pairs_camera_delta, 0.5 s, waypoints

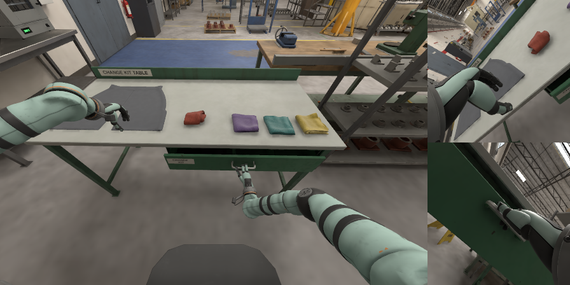R 161 165 795, 0 -18 98, 1 -98 -18, 0, tips 54 80 67, 19 69 89, 4 71 93. L -346 -73 547, 0 59 81, 0 81 -59, 39, tips 12 -13 104, 18 -65 105, 3 -65 105. Base. Head 0 42. Camera 752, 0 -66 -76

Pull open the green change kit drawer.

R: position x=+0 y=+34 z=-28 rotation rx=+0.5 ry=+0.3 rz=-0.2 thumb thumb_x=+1 thumb_y=-3 thumb_z=+3 index index_x=+0 index_y=-5 index_z=-3 middle middle_x=+0 middle_y=+0 middle_z=+0 | L: position x=+0 y=+0 z=+1 grip=+1 thumb thumb_x=+0 thumb_y=+0 thumb_z=+0 middle middle_x=+0 middle_y=+0 middle_z=+0 | base forward=+0 left=+0 turn_left=+0.0 | head pan=-0.2 tilt=+0.0
